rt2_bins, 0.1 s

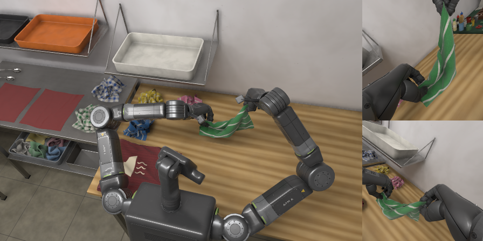R 481 -196 383, 4 24 -97, 96 24 10, 0, tips 14 46 121, 22 57 126, 4 51 124, -13 50 122, -28 52 110. L 480 -36 254, 2 -22 -98, -92 38 -10, 2, tips 16 -41 122, 20 -59 125, 5 -59 125, -13 -54 122, -28 -56 109. Base. Camera -302 -248 1293, 58 25 -78, 27 -96 -10

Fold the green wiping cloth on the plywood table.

0 128 128 128 128 128 128 255 128 128 128 128 128 128 128 128 128 128 128 128 128 128 128 128 128 128 128 128 128 255 128 129 129 128 128 128 128 127 129 128 128 128 128 128 128 128 128 128
